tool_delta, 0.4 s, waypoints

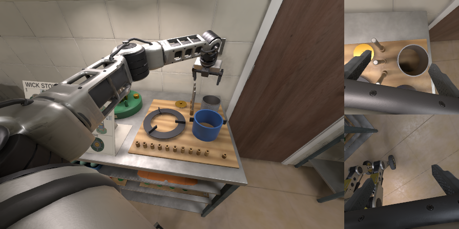R 432 266 -114, 0 100 0, 84 0 -54, 110. L 179 259 572, 21 88 44, 90 0 -43, 110. Base. Head 33 41. Camera 480, 0 66 75, 100 0 0

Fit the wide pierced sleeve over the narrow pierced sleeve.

R500500500 L480549571495502509500 B500500500
